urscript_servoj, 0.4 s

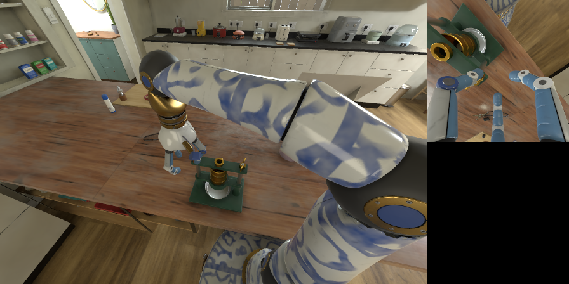R joints 26 10 92 91 -10 90 -39, 260 304 206, 0 0 -100, -27 96 0, 52, tips 0 -38 148, 27 16 146, -28 16 147. Torso joints 421. Base. Head 11 46. Camera 19 166 557, 69 13 -72, 19 -98 0
servoj([0.4465, 0.1753, 1.6131, 1.5837, -0.1760, 1.5634, -0.6762])
rq_move(161)
set_thumb([0.000, -0.038, 0.148])
set_index([0.027, 0.016, 0.146])
set_middle([-0.028, 0.016, 0.147])
set_torso([0.421])
set_base([0.000, 0.000, 0.0000])
set_head([0.1922, 0.7980])

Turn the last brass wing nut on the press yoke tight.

servoj([0.1865, 0.2797, 1.4314, 1.5032, -0.2768, 1.5912, -0.7025])
rq_move(171)
set_thumb([0.000, -0.030, 0.147])
set_base([0.000, 0.000, 0.0001])
